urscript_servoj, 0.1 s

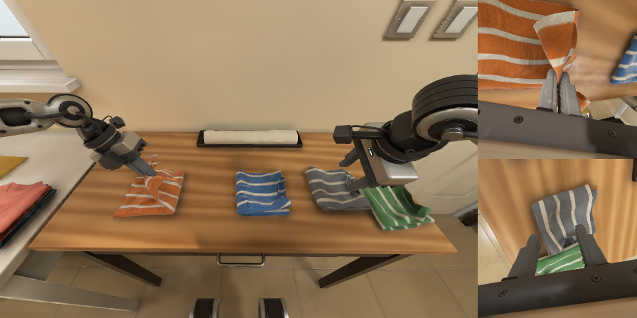R joints 108 72 -106 136 -101 80 -25, 366 -256 955, 29 -1 -96, 96 0 29, 49. L joints 107 66 -120 106 -66 60 30, 415 246 898, 0 -41 -91, 1 -91 41, 4. Torso joints 384. Base. Head 0 46. Camera 121 0 1259, 70 0 -72, 0 -100 0
servoj([1.8862, 1.2639, -1.8417, 2.3719, -1.7560, 1.4003, -0.4426]) # right
rq_move(142) # right
servoj([1.8660, 1.1445, -2.1024, 1.8503, -1.1450, 1.0547, 0.5241]) # left
rq_move(245) # left
set_torso([0.384])
set_base([0.000, 0.000, 0.0000])
set_head([-0.0005, 0.7986])

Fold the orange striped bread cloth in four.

servoj([1.8014, 1.2305, -2.0793, 1.7672, -1.0556, 1.0706, 0.3241]) # left
rq_move(241) # left
set_base([0.000, 0.000, -0.0001])
